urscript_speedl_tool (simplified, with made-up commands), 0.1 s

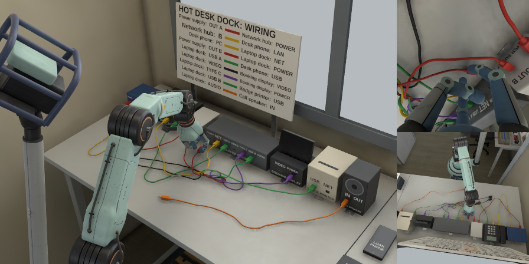R -86 1153 1506, 15 97 18, 65 -23 73, 29, tips 0 29 102, 16 10 147, -17 10 147. Base. Camera 1179, -4 58 81, 100 7 0

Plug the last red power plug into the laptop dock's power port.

speedl(in_tool([0.001, 0.012, 0.001, 0.00, 0.04, -0.17]), a=5)
rq_move(204)
set_thumb([0.000, 0.000, 0.000])
set_index([0.000, 0.000, 0.000])
set_middle([0.000, 0.000, 0.000])
set_base([0.000, 0.000, 0.00])
